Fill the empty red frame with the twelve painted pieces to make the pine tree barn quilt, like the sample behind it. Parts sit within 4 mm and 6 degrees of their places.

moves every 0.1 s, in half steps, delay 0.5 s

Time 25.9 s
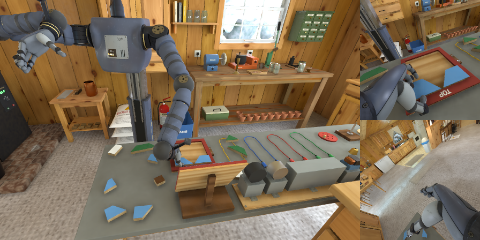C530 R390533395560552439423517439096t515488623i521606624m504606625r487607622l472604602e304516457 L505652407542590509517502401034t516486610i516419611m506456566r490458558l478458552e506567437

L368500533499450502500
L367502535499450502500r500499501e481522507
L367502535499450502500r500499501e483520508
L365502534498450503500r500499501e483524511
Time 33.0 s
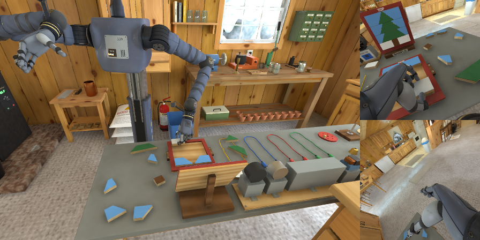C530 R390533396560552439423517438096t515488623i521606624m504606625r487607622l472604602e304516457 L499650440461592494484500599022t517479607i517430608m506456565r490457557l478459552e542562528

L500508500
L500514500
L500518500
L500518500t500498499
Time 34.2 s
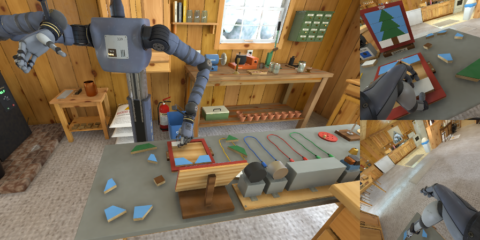C530 R390533396560552439423517439096t515488623i521606624m504606625r487607622l472604602e304516457 L499655440459591490484504599022t517479607i517430608m506456565r490457558l478459552e540566529

Li500505498r500500501
Lt500499499i500502499
L499502502t500501500i500499500r500500499
Lt500502500i500498500r500500499
L500498500t500504500i500497500
L501490498t499505501i499495500
L504482498498498499500t499504500i499494499m500501504r500500503l500501503
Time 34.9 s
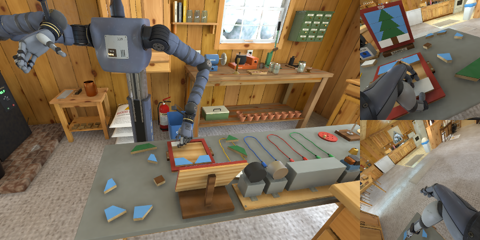C530 R390533396560552439423517439096t515488623i521606624m504606625r487607622l472604602e304516457 L499655440459591490484504599021t517479607i517430608m506456565r490458558l478459553e540566529

L518470488500490500500m500500506r500500504l500501504
L535458475500480500500m500500506r500500504l500501503
L531466478500482500500m500500505
L514484490r500500502l501500502
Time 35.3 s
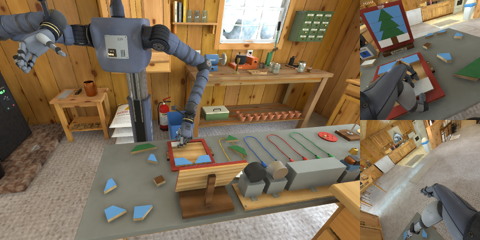C530 R390533396560552439423517438096t515488623i521606624m504606625r487607622l472604602e304516457 L499655441459591490484503599026t517482607i517427608m506456565r490458558l478459553e540566529

Lr500500502
L500500500
L504500498500498500500t499502503i499498504r500501501l500500502
L535496475500480500500t499506510i499490515r500501501e494512498
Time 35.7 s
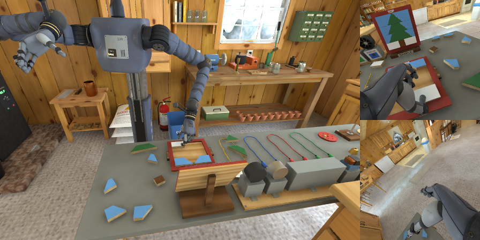C530 R390533396560552439423517438096t515488623i521606624m504606625r487607622l472604602e304516457 L503649438460591487477504597031t516485607i516422608m506456571r490458561l478460556e540564531

L574490446502458501500t500512516i500486517e481534497
L599492429502446501500t499511513r500501501e467554492
L604496425502442501500t501507506e458568480
L604500425500440500500t502503502r500501501e456574464
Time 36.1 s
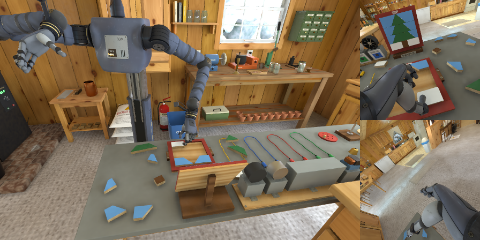C530 R390533396560552439423517439096t515488623i521606624m504606625r487607622l472604602e304516457 L505647436461591485473504596031t516485607i516422608m506456574r490458564l479461558e540564532

L603500424500440500500t500502501e456576447
L603500424500440500500
L604500422502442501500
L604500422502442501500i499500500
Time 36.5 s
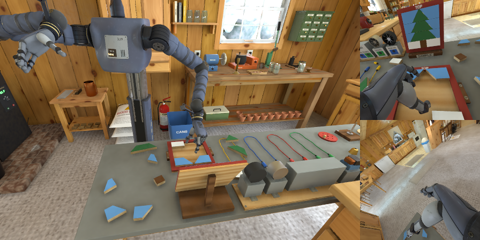C530 R390533396560552439423517439096t515488623i521606624m504606625r487607622l472604602e304516457 L518646427465591477450503587050t515496623i515407625m506456574r490459565l478461559e536570531

L603500424500442500500
L586508434500450500500e470524389
L565514449500460500500e478510406
L539514470499476497500
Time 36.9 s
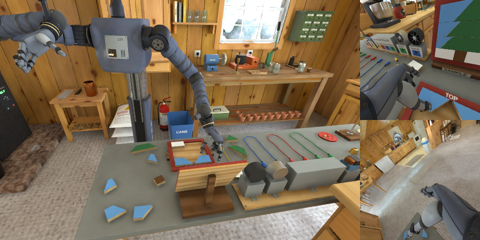C530 R390533396560552439423517439096t515488623i521606624m504606625r487607622l472604602e304516457 L540646410476590464418502557053t515500625i516407626m506456574r490460566l478461559e527585520

L518512488499490497500
hold
hold
hold
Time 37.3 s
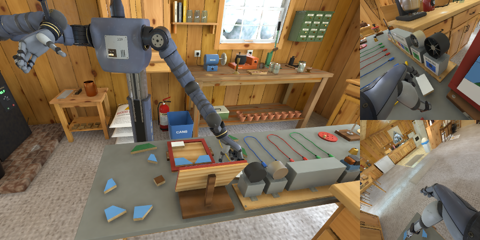C530 R390533395560552439423517439096t515488623i521606624m504606625r487607622l472604602e304516457 L563647393492590458402499518053t515500625i515407625m506456574r490460566l478461559e520594498

hold
hold
L499512502
L499524502
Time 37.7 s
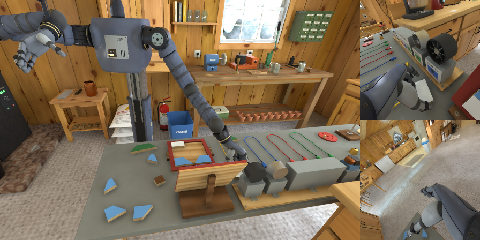C530 R390533396560552439423517438096t515488623i521606624m504606625r487607622l472604602e304516457 L567649390496590457401500510053t515500625i515407626m506456574r490460566l478461559e518594490

L497528501502498501500
L500522500
L501512498500500500500
L500504500
hold
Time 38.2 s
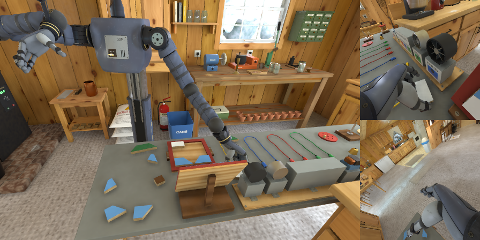C530 R390533396560552439423517439096t515488623i521606624m504606625r487607622l472604602e304516457 L567650390496590457401500510053t515500625i515407626m506456574r490460566l478461559e518594490

hold
Lt500497499i500504498
hold
Lt500497499i500504496
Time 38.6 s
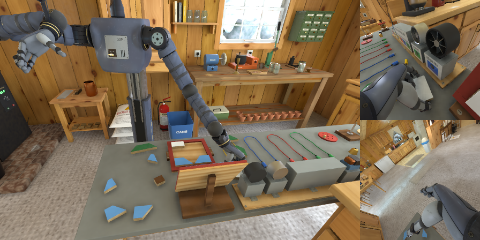C530 R390533395560552439423517439096t515488623i521606624m504606625r487607622l472604602e304516457 L567655390496590457400500510053t515500625i515407626m506456574r490460566l478461559e517595488

Lt500497497
L500496500t500494500i500505500
L500486500t500489501i501510502m500500497r500500497l501500498
L499472502t500487502i501513502
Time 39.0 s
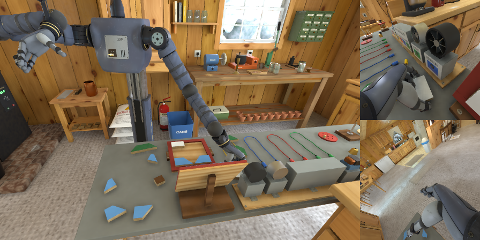C530 R390533396560552439423517439096t515488623i521606624m504606625r487607622l472604602e304516457 L567655390496590457400500510053t515500625i515407625m506456574r490460566l478461559e516595488

L497460505i501510501m500500497r500500497l501500497
L483460522500496500500t501491499i501509499m500500497r500500497
L463472550500492500500t501490499i501510498m500500497l501500498
L441488579500490500500i501511498m500500497r500500497l500500498e474518583
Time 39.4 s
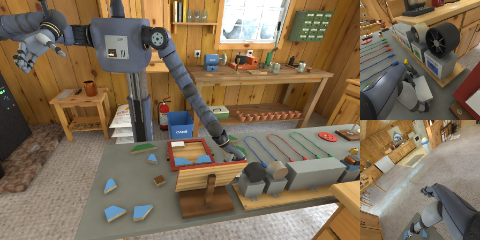C530 R390533396560552439423517439096t515488623i521606624m504606625r487607622l472604602e304516457 L567655390496590457400500510046t515495623i515412622m506456574r490460566l478461559e517595488

L426496598500488500500m500500497l500500498e461520599
L420500608500486500500m500500497r500499497l500500498e446518604
L417502608499484502500m500500497l500499498e436514601
L417502608499484502500e430506600
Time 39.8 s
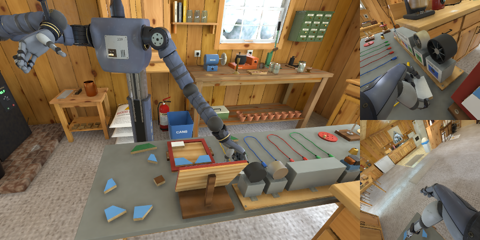C530 R390533395560552439423517439096t515488623i521606624m504606625r487607622l472604602e304516457 L565648392496590457400500509040t515491625i515416624m506456570r490460562l479461556e517595492

L419502609500484500500t499491499i501510499m500499498r500499498l500499498e442494599
L422500604500486500500e464478596
L425502596500488500500e492464585
L441504576500490500500r499498499l500499499e509464563
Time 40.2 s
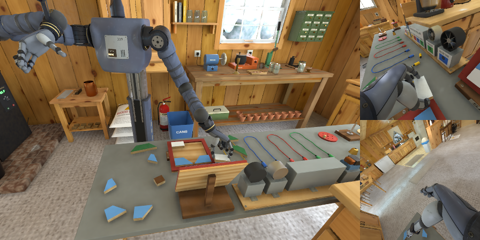C530 R390533396560552439423517438096t515488623i521606624m504606625r487607622l472604602e304516457 L551646412500590457400500500040t516491624i515416623m506456566r490460559l479460554e509599512

L466508545e513476535
L485510519502498501500e511488512
L494510506e506496502
hold
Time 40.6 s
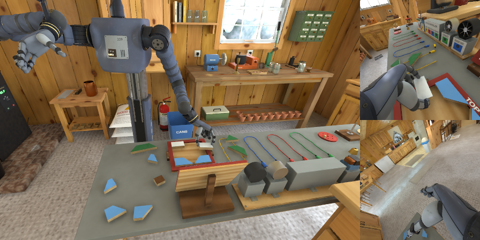C530 R389533396560552439423517439096t515488623i521606624m504606625r487607622l472604602e304516457 L535646434505590457401500488041t515491624i516416623m506455563r490459557l478459552e498598533

L500502500
hold
Lt501491500i500509499m500500499
hold
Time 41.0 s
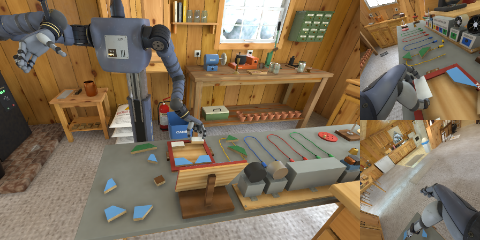C530 R390533396560552439423517438096t515488623i521606624m504606625r487607622l472604602e304516457 L526647445508590457401500483041t515491624i516416623m506455563r490457556l478458551e499592542

hold
hold
L498500499500498493500
L494500498501498484500
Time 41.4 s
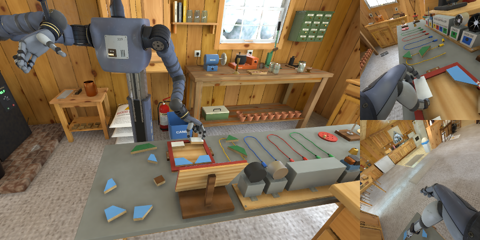C530 R390533396560552439423517438096t515488623i521606624m504606625r487607622l472604602e304516457 L526648446507590458401500483041t515491624i516416623m506455563r490457556l478458551e500592542

L494502498503500485500
L496504499502500489500
L498508499
L500516500
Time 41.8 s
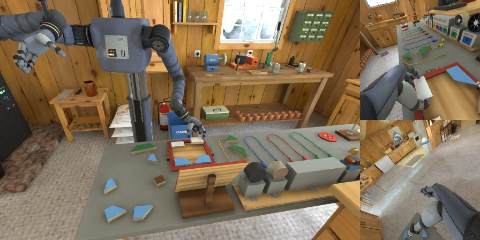C530 R390533396560552439423517439096t515488623i521606624m504606625r487607622l472604602e304516457 L526648446507590458401500483041t516491624i515416623m506455562r490457556l478458551e500592542

L500518500
L500518500
L501514503
L502508504
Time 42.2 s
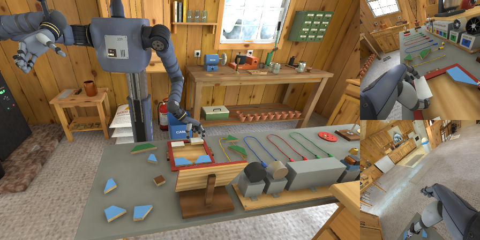C530 R389533396560552439423517439096t515488623i521606624m504606625r487607622l472604602e304516457 L526648445516590459402510483041t516491624i515416623m506455562r490457556l478458551e497594540

hold
L502500504t499491500
hold
hold
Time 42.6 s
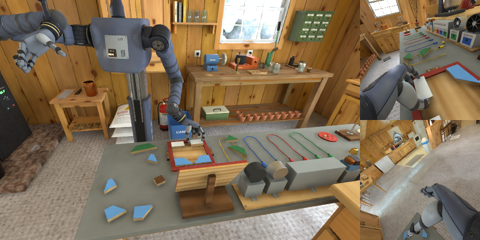C530 R390533396560552439423517438096t515488623i521606624m504606625r487607622l472604602e304516457 L526652445517590459402510483041t516491624i515416623m506455562r490457556l478458551e496595540

Li501508500
hold
Lt500493500i500506500
L500502500t500498500i500502500
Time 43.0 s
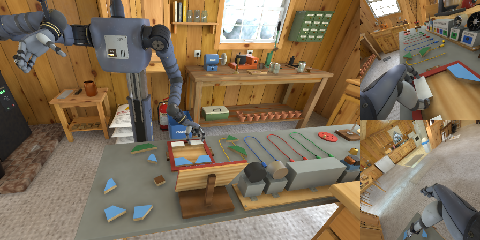C530 R390533396560552439423517438096t515488623i521606624m504606625r487607622l472604602e304516457 L526653446517590459402510483041t516491624i515416623m506455562r490457556l478458551e496595540

Lt500501500i500499501
Lt500502500i500498502
L500498500t500503501i500496503
L500490500i500497502e507498500
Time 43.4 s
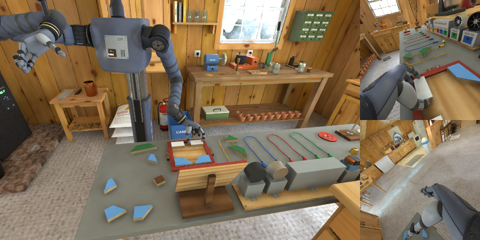C530 R390533396560552439423517439096t515488623i521606624m504606625r487607622l472604602e304516457 L526653446517590459402510483041t515492624i516417623m506455562r490457556l478458551e496595540

L498482496500498500500t500501500e507500497
L483472475500496500500t500501500i500498500m500501503r500501502l500501501e505512474
L469468456501494503500t500502499i499496499m500501507r501503503l501503503e512520453
L477478466501494503500t500503500i499495499m500502507r500501505l500501504e514514461
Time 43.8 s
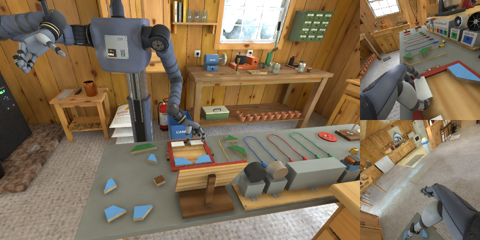C530 R389533396560552439423517439096t515488623i521606624m504606625r487607622l472604602e304516457 L526653446517590459402510483044t515494624i516415625m506455562r490457556l478458551e496595540

L493492486t500503500m500500506r500501504l501501503
Li500498500m500500505l500499504
Lr500500502l501501504
L494500494t500498500i500503499m500500503r500500505l501501504
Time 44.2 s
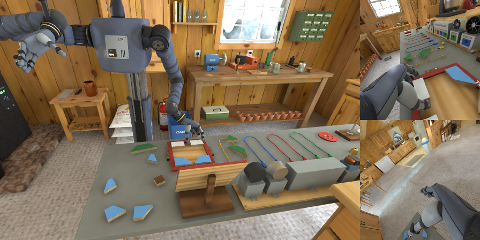C530 R390533396560552439423517438096t515488623i521606624m504606625r487607622l472604602e304516457 L524648443518590459402510481047t515496625i515412626m506456564r490458557l478459551e497595538

L467500452499492502500t501493495i500510488
L436500408499484504500t501489488i501511486e471546388
L419498382499480504500t501488484i501508486r500500501e474544354
L420498378499480504500t500490496i501506500m500500499r500500499l500500499e470530346
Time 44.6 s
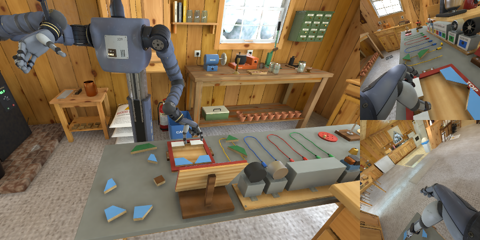C530 R390533396560552439423517438096t515488623i521606624m504606625r487607622l472604602e304516457 L522646439517590460403509479052t515499624i515407626m506457572r490459561l478460556e498597533

L420500381501480506500t499500497i500502496m500499500r500501500l500499500e443518350
L421498384500480507500t500498497i500503498e424504357
L419500382498480506500t500490494i501510495m500500497r500500498l500499498e416488361
L419506382498482506500t500500499i500499500m500501500r500499500l500501500e419472365
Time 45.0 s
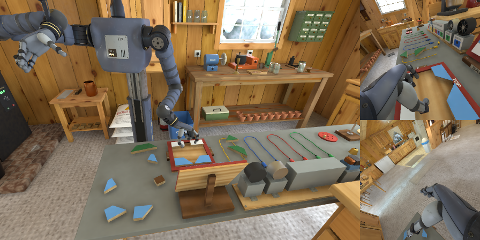C530 R390533396560552439423517439096t515488623i521606624m504606625r487607622l472604602e304516457 L513646427519590461404507471036t516489617i515419613m506457574r490459566l479461559e494603522

L427520392498484506500t501494496i501504496m500500498r500499499l500500499e428460376
L440532413497486505500t500506499i499493499m500500502r500500502l500500501
L465532448498490503500
L484522480i499495501
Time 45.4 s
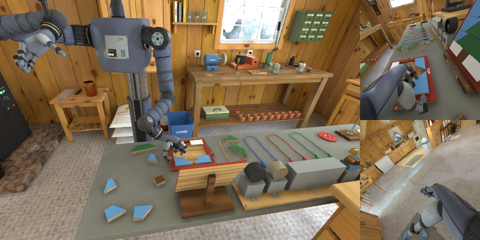C530 R390533396560552439423517439096t515488623i521606624m504606625r487607622l472604602e304516457 L496646402521591464410504457029t516484610i516424609m506456574r490460566l479460559e483607490

L497512498t500502500
hold
L502500501
hold
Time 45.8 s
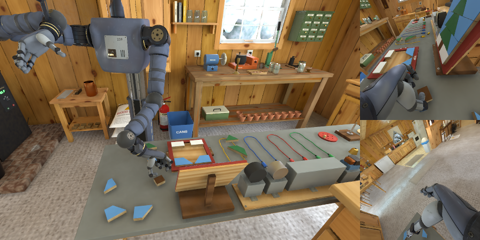C530 R389533395560552439423517439096t515488623i521606624m504606625r487607622l472604602e304516457 L483650382523591465415501448022t516479607i517427607m506456573r490459565l478461558e468599463

hold
hold
hold
L500510500
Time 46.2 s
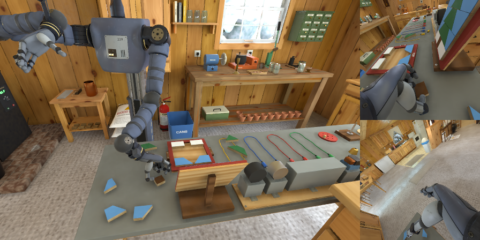C530 R390533396560552439423517438096t515488623i521606624m504606625r487607622l472604602e304516457 L481653379522591465416500446030t516484607i516422608m506457574r490460566l478460559e465596459

L499518497
L499522497502500501500
L501518498e505492489
L500510500e507496493
hold
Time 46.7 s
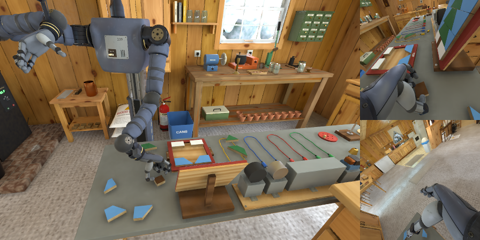C530 R390533396560552439423517438096t515488623i521606624m504606625r487607622l472604602e304516457 L481653379522591465416500446030t516484607i516422608m506457574r490460566l478460559e465597459

hold
hold
Lt500498499i500504500
Lt501491499
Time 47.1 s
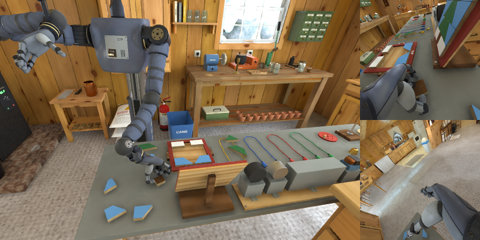C530 R389533395560552439423517439096t515488623i521606624m504606625r487607622l472604602e304516457 L481657379522591466416500446030t516484607i516422608m506457574r490460566l478460559e465595458

Lt501496499i501505500
Lt501496500i501505500
Li500505500
Li500504500
Lt500499499i501504498m500500499r500500499
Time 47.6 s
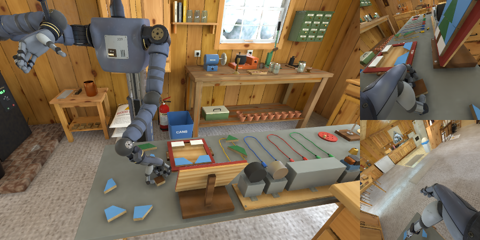C530 R390533396560552439423517439096t515488623i521606624m504606625r487607622l472604602e304516457 L481658379522591466416500446029t516484607i516423608m506457574r490460566l478460559e466595457

Lt500490496i502511495m500500497r500500497l501500498
Lt501482494i503517492
L500492500t501484495i503515493m500500497r500500497l501499497
L502480501t500487496i502513495m500500497r500500497
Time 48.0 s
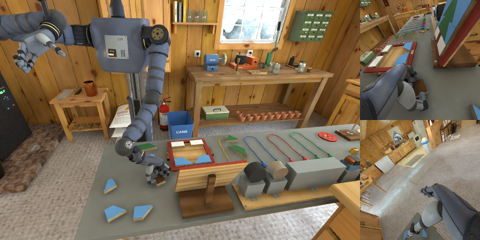C530 R390533396560552439423517439096t515488623i521606624m504606625r487607622l472604602e304516457 L481657379522591466416500446021t517479607i517429608m506457574r490460566l478460559e466595457

L504460505500504500500t500492497i501509497m500500497r500500497l501500498
L508448513500512500500t500494497i500506498m500500497r500500497l500500498
L520456535500530500500m500500497r500500497l500500498
L532472557498548499500t500493497i501508497m500500497l500500498
L542486578498564499500t500492497m500500497r500499497l500499498e607540635
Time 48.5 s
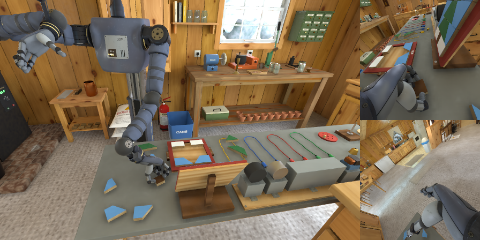C530 R390533396560552439423517439096t515488623i521606624m504606625r487607622l472604602e304516457 L481656379522591466416500446021t517479607i517430607m506456571r490460563l479460556e466595458

L547494588500578500500t500491497i502510496m500500497l500499498e635518651
L551500593500584500500t500490497i502511496m500499498e652488655
L551500593500584500500t500491497m500499498r499499499l500499499e661454644
L551500591500582500500t500492497i501509497m500499499e665418628
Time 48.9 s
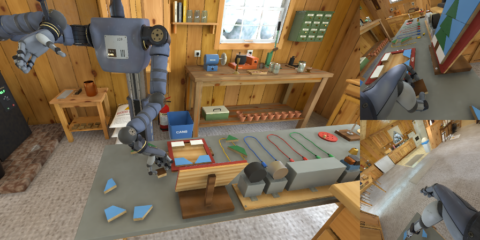C530 R389533395560552439423517438096t515488623i521606624m504606625r487607622l472604602e304516457 L482648382518591463410500456021t517479607i517429608m506456567r490460560l479460554e471600466

L549498590500582500500t500493497i501508497r500499499e665382606
L549498590500584500500t500494498i501507498r500499499l500500499e656352579
L550500588499584502500r500498499e638334548
L548500587499582502500t499493497i501508497e610336522
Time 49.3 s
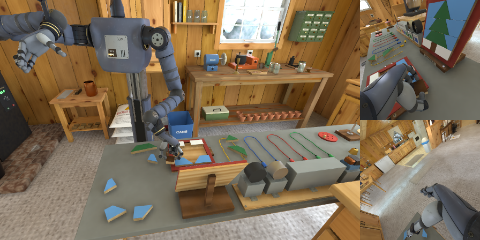C530 R390533396560552439423517438096t515488623i521606624m504606625r487607622l472604602e304516457 L492646400497591459400500507021t517479607i517429608m506456564r490459557l478459552e497604497

L545502585500580500500t500492497i502509496
L535510574502570501500t500491497i502510496
L529520557501554503500t500490497i502511496
L517520535501532503500
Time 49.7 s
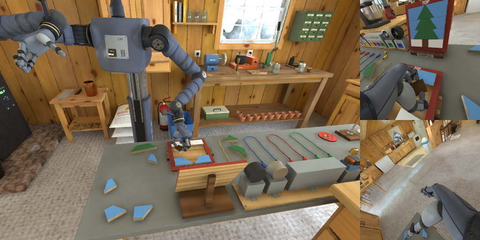C530 R390533396560552439423517438096t515488623i521606624m504606625r487607622l472604602e304516457 L503646422472591470428501569021t517479607i517429608m506455563r490458556l478458551e532581519

L507516514
L501508503500504500500t500491497i501510496
Lt500495498i500507498
Lt500496498i500505498
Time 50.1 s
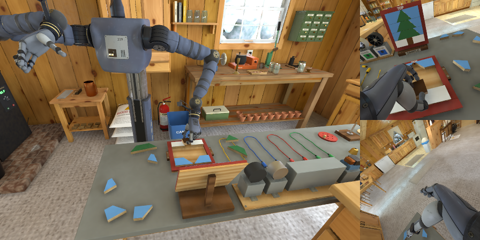C530 R390533396560552439423517438096t515488623i521606624m504606625r487607622l472604602e304516457 L510647438462591487469500595021t517478607i517429608m506455563r490457556l478458550e549552522

Lr500500501l501500501
Lm500500501r500501501
hold
hold
